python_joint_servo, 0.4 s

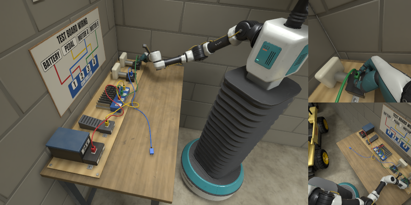R joints 7 46 59 -14 -59 151, 374 -765 72, 56 -48 -67, -65 -76 0, 7, tips 16 31 124, 15 61 125, 7 45 64, -10 42 57, -22 41 52. Torso joints 427. Base. Camera 920 361 782, -40 -61 -68, -87 50 6
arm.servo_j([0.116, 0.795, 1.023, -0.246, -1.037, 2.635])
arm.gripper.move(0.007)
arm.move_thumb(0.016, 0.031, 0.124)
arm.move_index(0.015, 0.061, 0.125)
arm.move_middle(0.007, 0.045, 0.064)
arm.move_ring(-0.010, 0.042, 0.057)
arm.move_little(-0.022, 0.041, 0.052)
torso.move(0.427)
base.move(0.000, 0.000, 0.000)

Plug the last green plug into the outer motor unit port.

arm.servo_j([0.146, 0.778, 0.973, -0.267, -1.007, 2.632])
arm.gripper.move(0.000)
arm.move_thumb(0.016, 0.045, 0.119)
arm.move_index(0.018, 0.047, 0.121)
arm.move_middle(0.007, 0.045, 0.063)
arm.move_ring(-0.010, 0.043, 0.056)
arm.move_little(-0.022, 0.041, 0.051)
